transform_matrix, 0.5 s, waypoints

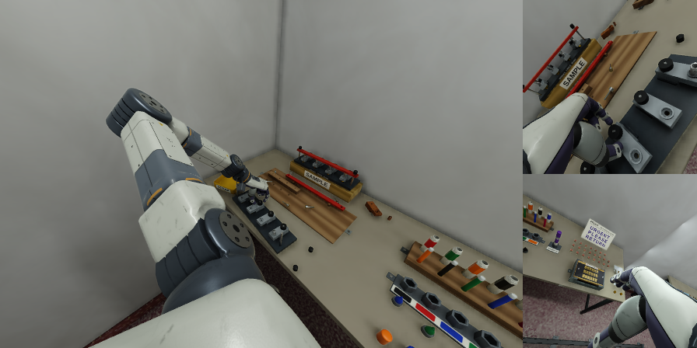R 337 -498 433, 0 0 -100, 100 0 0, 96, tips 15 -12 123, 21 106 124, 4 106 125, -13 107 122, -28 104 102. L 298 597 51, 0 0 -100, -99 15 0, 19, tips 16 -23 124, 15 -70 125, 7 -44 70, -10 -40 61, -22 -40 56. Base. Head 67 36. Camera 85 80 608, 32 74 -59, 92 -40 0
right matrix: 0.000 1.000 0.000 0.337 1.000 0.000 0.000 -0.498 0.000 0.000 -1.000 0.433; gripper: 0.096; thumb: 0.015 -0.012 0.123; index: 0.021 0.106 0.124; middle: 0.004 0.106 0.125; ring: -0.013 0.107 0.122; little: -0.028 0.104 0.102
left matrix: -0.147 -0.989 -0.001 0.298 -0.989 0.147 0.005 0.597 -0.005 0.002 -1.000 0.051; gripper: 0.019; thumb: 0.016 -0.023 0.124; index: 0.015 -0.070 0.125; middle: 0.007 -0.044 0.070; ring: -0.010 -0.040 0.061; little: -0.022 -0.040 0.056
base: 0.000 0.000 0.000
head: 1.164 0.630

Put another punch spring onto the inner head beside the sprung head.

left matrix: -0.113 -0.994 -0.001 0.304 -0.994 0.113 0.006 0.615 -0.005 0.001 -1.000 0.070; middle: 0.007 -0.044 0.074; ring: -0.010 -0.040 0.066; little: -0.021 -0.039 0.059
head: 1.163 0.630
